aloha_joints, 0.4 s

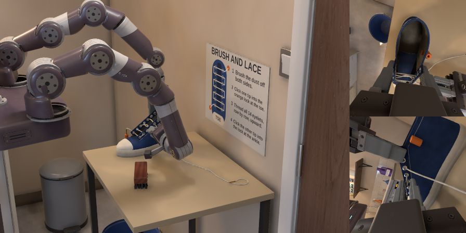R joints 15 71 37 54 -101 -88 75, 476 -71 94, 8 99 -9, 53 -12 -84, 12. L joints -23 65 -11 82 0 44 21, 530 -6 131, 0 0 -100, -3 -100 0, 57. Torso joints 790. Base. Camera -353 -1557 782, 50 80 -35, 85 -53 -1
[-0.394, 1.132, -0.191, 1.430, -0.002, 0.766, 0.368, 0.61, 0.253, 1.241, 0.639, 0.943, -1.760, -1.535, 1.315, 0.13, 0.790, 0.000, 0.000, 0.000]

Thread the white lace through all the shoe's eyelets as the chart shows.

[-0.395, 1.132, -0.191, 1.429, -0.005, 0.768, 0.373, 0.50, 0.266, 1.239, 0.640, 0.944, -1.772, -1.537, 1.307, 0.13, 0.790, 0.000, 0.000, 0.000]
